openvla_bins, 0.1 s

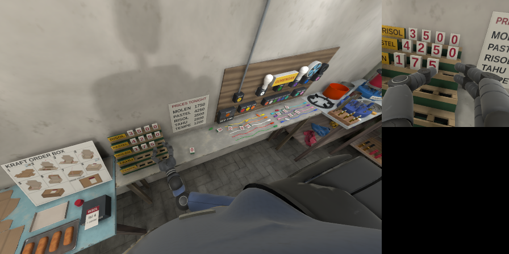R -208 139 859, -47 -68 56, 88 -41 25, 40, tips 0 -32 176, 15 30 178, -15 31 178. Base. Head -21 49. Camera 884, 0 -66 -75

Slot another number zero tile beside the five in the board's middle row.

145 125 133 132 130 110 69 128 128 128 128 128 128 128 128 128 128 128 128 128 128
